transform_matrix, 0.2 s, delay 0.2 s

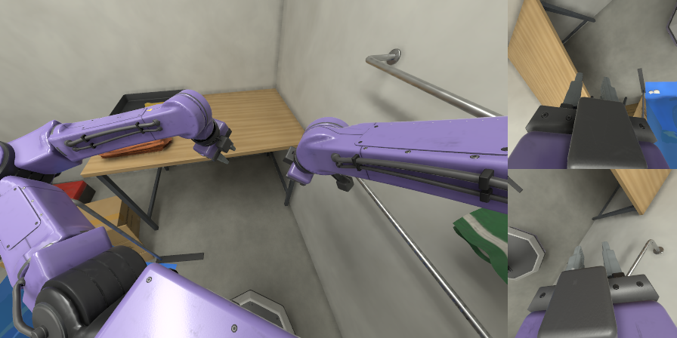R 466 41 1086, 48 19 -86, 88 -13 47, 36. L 456 253 1085, 47 -6 -88, -87 12 -47, 36. Base. Head 22 48. Camera 124 29 1446, 62 25 -74, 37 -93 0
right matrix: 0.020 0.876 0.482 0.466 0.973 -0.127 0.190 0.041 0.228 0.465 -0.855 1.086; gripper: 0.036
left matrix: -0.137 -0.874 0.466 0.456 -0.991 0.125 -0.058 0.253 -0.007 -0.469 -0.883 1.085; gripper: 0.036
base: 0.000 0.000 0.000
head: 0.383 0.835

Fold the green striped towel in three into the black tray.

right matrix: 0.021 0.875 0.483 0.465 0.974 -0.127 0.189 0.041 0.227 0.466 -0.855 1.087
left matrix: -0.137 -0.874 0.467 0.455 -0.991 0.124 -0.059 0.253 -0.007 -0.471 -0.882 1.086
base: -0.061 0.007 -0.255
